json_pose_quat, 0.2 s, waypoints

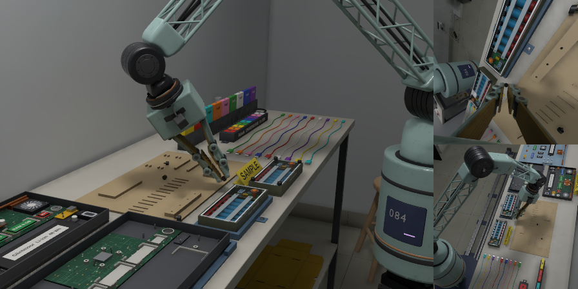R 629 -238 881, -56 14 -82, 64 -56 -53, 10. Base. Camera 1403 696 1299, -61 -74 -28, -78 63 2
{"arm": {"position": [0.629, -0.238, 0.881], "rotation": [0.195, -0.853, -0.426, 0.229], "gripper": 0.010}, "base": [0.000, 0.000, 0.000]}

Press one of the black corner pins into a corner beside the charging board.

{"arm": {"position": [0.621, -0.229, 0.886], "rotation": [0.229, -0.860, -0.453, 0.061], "gripper": 0.000}}
